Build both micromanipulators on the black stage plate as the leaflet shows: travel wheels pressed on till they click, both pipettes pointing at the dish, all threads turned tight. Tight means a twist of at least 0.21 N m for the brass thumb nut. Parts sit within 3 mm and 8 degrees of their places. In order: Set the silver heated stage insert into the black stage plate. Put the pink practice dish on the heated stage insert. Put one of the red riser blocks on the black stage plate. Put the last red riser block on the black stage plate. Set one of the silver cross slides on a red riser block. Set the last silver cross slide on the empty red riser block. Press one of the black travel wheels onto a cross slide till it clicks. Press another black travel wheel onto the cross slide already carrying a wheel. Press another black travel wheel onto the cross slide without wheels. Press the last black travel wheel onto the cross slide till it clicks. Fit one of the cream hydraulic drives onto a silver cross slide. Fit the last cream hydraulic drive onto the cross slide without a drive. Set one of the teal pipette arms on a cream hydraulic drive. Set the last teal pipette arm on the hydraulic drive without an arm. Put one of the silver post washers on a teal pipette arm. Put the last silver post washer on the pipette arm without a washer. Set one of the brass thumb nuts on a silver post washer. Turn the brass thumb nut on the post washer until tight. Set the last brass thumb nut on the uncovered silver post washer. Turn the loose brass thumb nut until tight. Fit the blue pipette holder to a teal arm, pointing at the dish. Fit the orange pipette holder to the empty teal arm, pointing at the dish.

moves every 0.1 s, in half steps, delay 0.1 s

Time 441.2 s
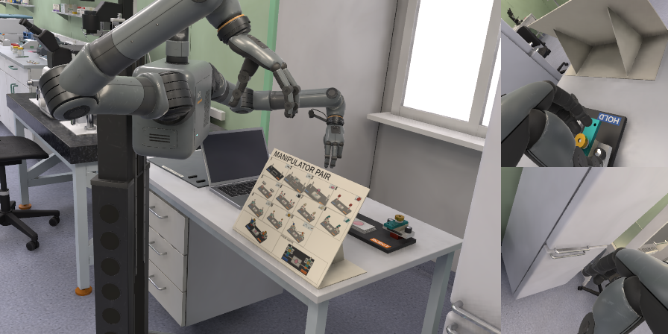C518 R509545490500600500595500469096t517487622i529606623m506607625r482607621e414547497 L581632693500600500502500600037t517480623i526428625m506427625r487460566e498587725

L491482538i500504500m500505500
L483474570t500500501i500500501m500501500
L476468596t501494499i500504499m500503499r500500499
L470468613500496500500t500499500i500501500m500501500r500500501
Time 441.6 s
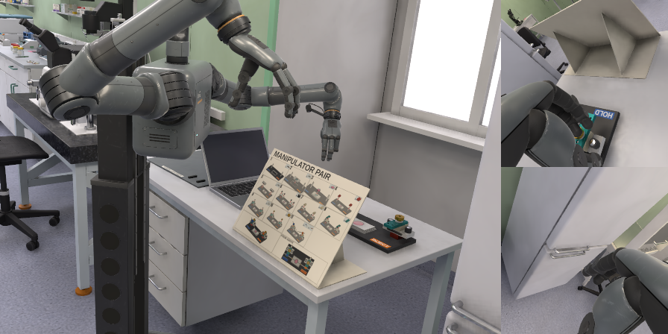C518 R509545490500600501595500469096t517487622i529606623m506607625r482607621e414547497 L578626709500600500502500600028t517475623i525432624m506431624r487460566e495583728

L463472621500490500500t500499500
L459476623499480497500r500500501
L458478622500470496500
L452482620503464495500
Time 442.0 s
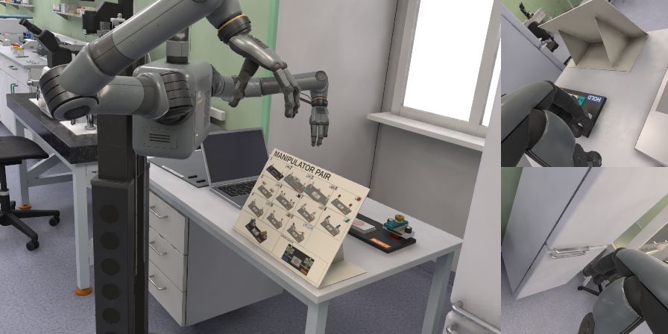C518 R509545490500600501595500469096t517487622i529606623m506607625r482607621e414547497 L569621736503600500484501599029t517476624i526431625m506431624r487460567e485577733

L450486616503460495500
L447492617503456495500
L443494615503452495500
L440498613506450494500
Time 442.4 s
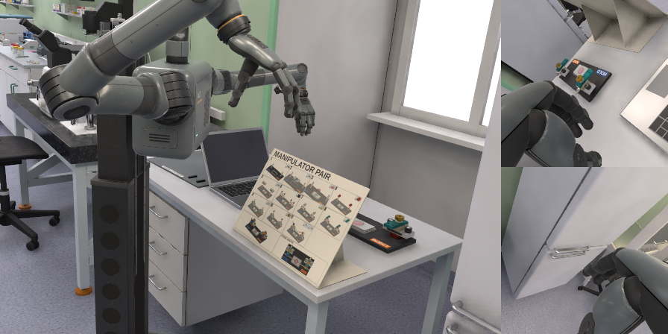C518 R509545490500600501595500469096t517487622i529606623m506607625r482607621e414547497 L558619759507600502456501590029t517476624i526431625m506431624r487460567e472573737

L436500611506448494500
L431504608506446494500
L428508606507442495500e431504497
L423512602509442496500e430504495
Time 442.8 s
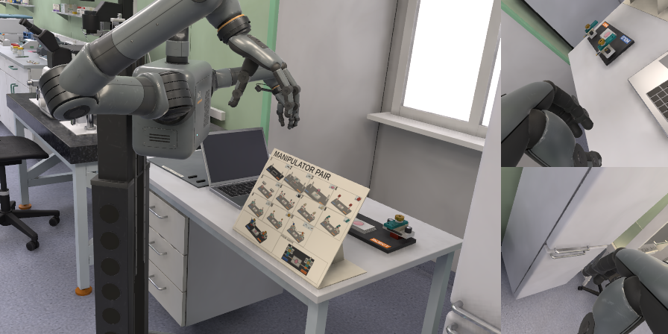C518 R509545490500600500595500469096t517487622i529606623m506607625r482607621e414547497 L541620786509599511420501560029t517476624i526431625m506431624r487460567e458573737

L421514598509442496500e434506492
L418516595508440498500e439506490
L415520591510440498500e441508487
L411524586510442498500e444506486
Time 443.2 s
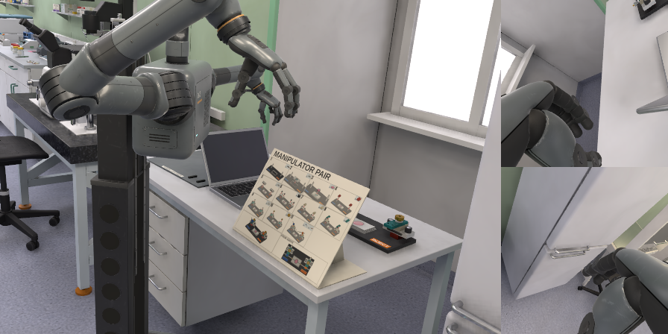C518 R509545490500600500595500469096t517487622i529606623m506607625r482607621e414547497 L523623807504598520402500519029t517476624i526431625m506431624r487460567e445575735

L407528582509444500500
L403530575511444501500
L401534572511446501500
L399536566510448503500
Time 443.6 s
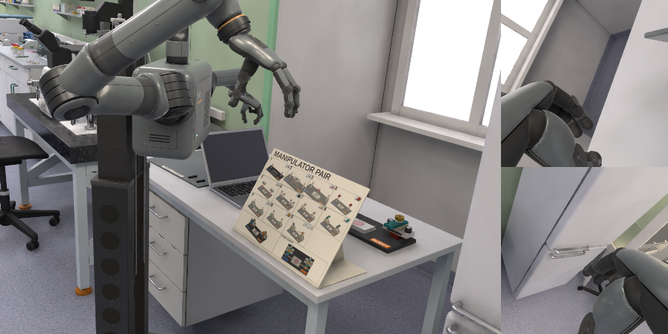C518 R509545490500600500595500469096t517487622i529606623m506607625r482607621e414547497 L503629822496597526401500483029t517476624i526431625m506431624r487460567e435576732

L396540560507450504500e477526483
L392546554507454504500
L393550547507458504500
L395552539507464504500
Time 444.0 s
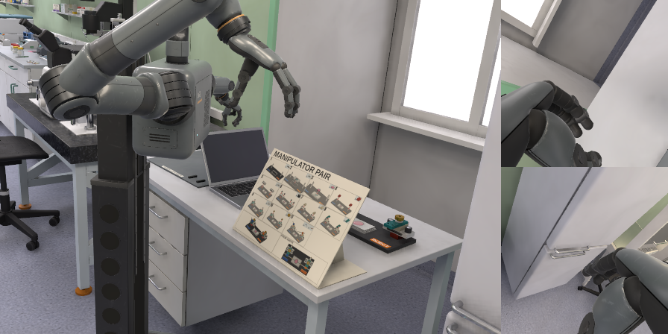C518 R509545490500600500595500469096t517487622i529606623m506607625r482607621e414547497 L479637834485595527413500450029t517476624i526431625m506431624r487460567e431580730

L407554530505470503500
L432552518503478504500
L460544508503486504500
L483528502
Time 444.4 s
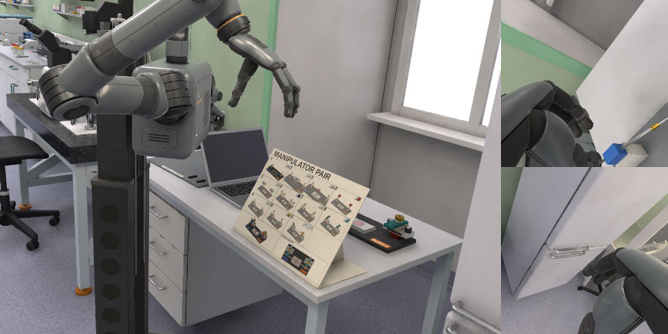C518 R509545490500600500595500469096t517487622i529606623m506607625r482607621e414547497 L463648839478594526424500435029t517476624i526431625m506431624r487460567e431584728

hold
L503500499500500500500
L501500498
L501502498
L499514497
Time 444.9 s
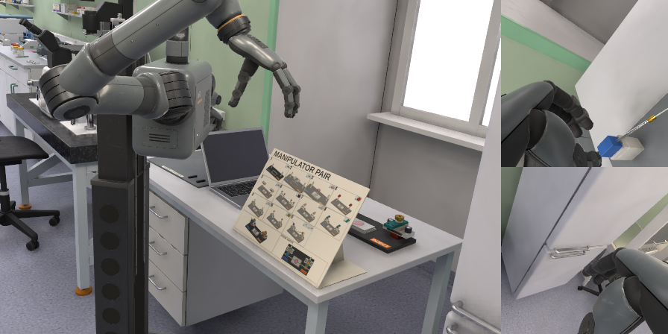C518 R509545490500600500595500469096t517487622i529606623m506607625r482607621e414547497 L463649839478594526424500435029t517476624i526431625m506431624r487460567e431585728

L499528497
L498534499
L500534500t500497500i500504500m500503500
L498528499502500501500t500495500i499506500m500505500
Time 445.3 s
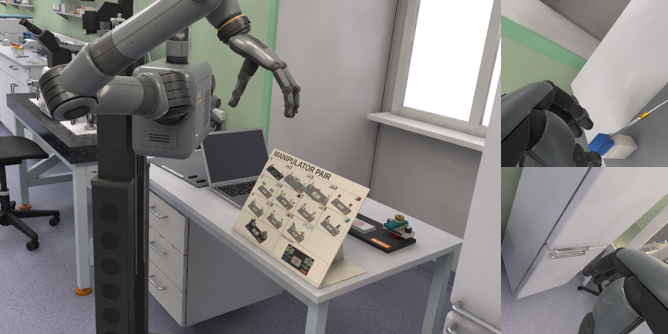C518 R509545490500600500595500469096t517487622i529606623m506607625r482607621e414547497 L463654838478594526424500435029t517476624i526431625m506431624r487460567e434588728

L501518498t500495500i499506500m500505500
L501508498t500496500i499506500m500505500
L500502500t500496500i499506500m500505500
Lt500496500i500505500m500505500
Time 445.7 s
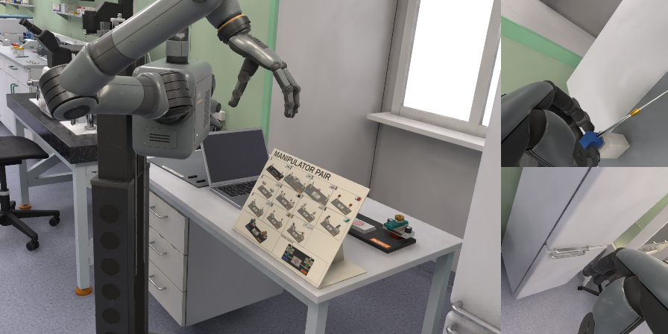C518 R509545490500600500595500469096t517487622i529606623m506607625r482607621e414547497 L463658838478594527424500435016t517470624i525439625m506437625r487460567e434589728

L500500500t500498500i500502499m500505500
Lt500495498i500505498m500502499r500500499
Lt501488496i499507497m500503497r500500497
Lt502484495i499509497m500505497
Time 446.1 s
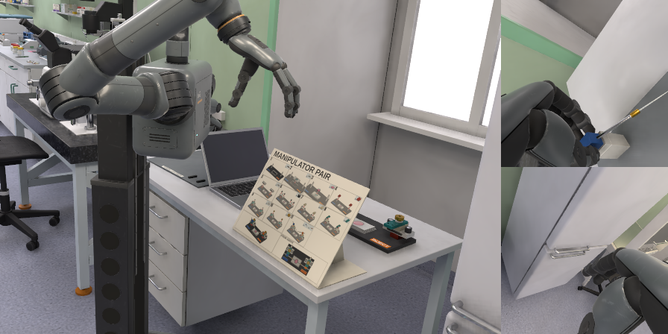C518 R509545490500600500595500469096t517487622i529606623m506607625r482607621e414547497 L463658838478594527424500435013t517469624i525441625m506440625r487460567e435589728

Lr500500497
L500496500m500506498r500500497
L503480499r500500497
L508458498r500500497
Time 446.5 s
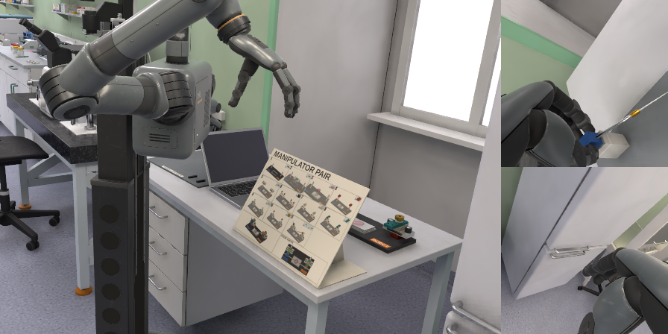C518 R509545490500600500595500469096t517487622i529606623m506607625r482607621e414547497 L463657838478594527424500435011t517468623i525441625m506440624r487460562e434589728

L532436490
L559420482i499509497r500500497
L586418471
L598424461e495490502
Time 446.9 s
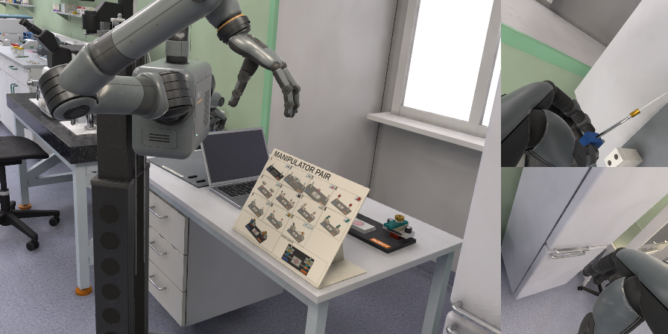C518 R509545490500600500595500469096t517487622i529606623m506607625r482607621e414547497 L471643836478594527424500435011t517468623i525441625m506440624r487460559e428583727

L603432455498502499500r500499499e505500503
L603438451
L602444443
L603448435r500499499
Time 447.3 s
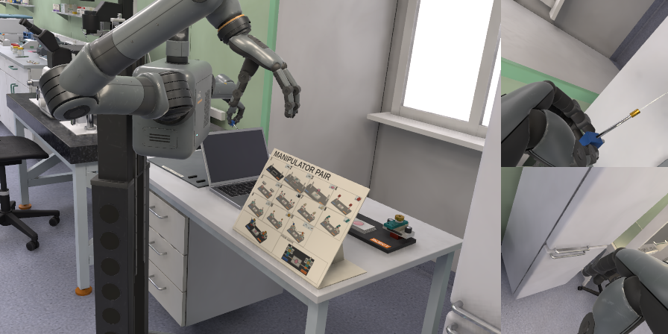C518 R509545490500600500595500469096t517487622i529606623m506607625r482607621e414547497 L497626824478594527423501436011t517468623i525441625m506440624r487459558e430583728

L599454428499500502500
L598458423
L596462417
L593468414498502499500e528486515
